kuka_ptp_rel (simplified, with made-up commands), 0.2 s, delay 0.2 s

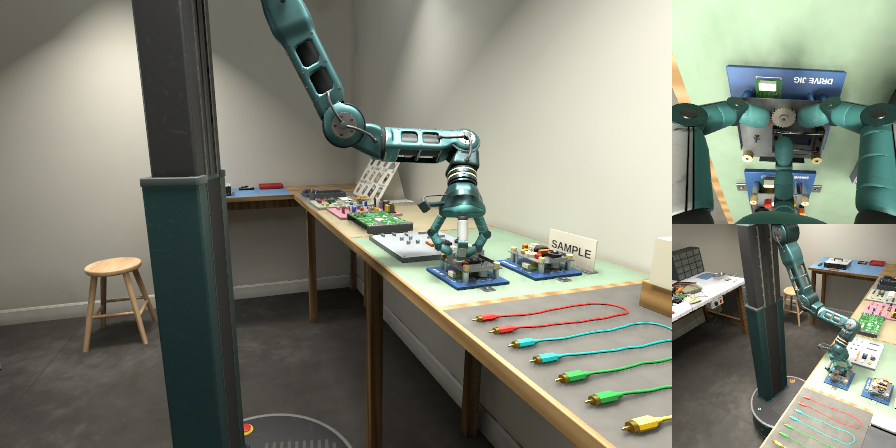R joints 2 19 68 -39 -96 -78, 461 -84 34, 0 0 -100, 27 96 0, 30, tips 0 -23 136, 20 12 136, -20 12 136. Torso joints 826. Base. Camera 154 -867 277, 5 98 -20, 100 -6 -2

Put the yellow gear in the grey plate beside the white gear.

PTP_REL {A1 -2.92, A2 -0.58, A3 1.46, A4 -0.20, A5 4.56, A6 -6.88}
GRIP(16.1)
SET_thumb({thumb_x 0.0, thumb_y 2.0, thumb_z 0.2})
SET_index({index_x -2.5, index_y -2.2, index_z 0.2})
SET_middle({middle_x 2.3, middle_y -0.8, middle_z 0.1})
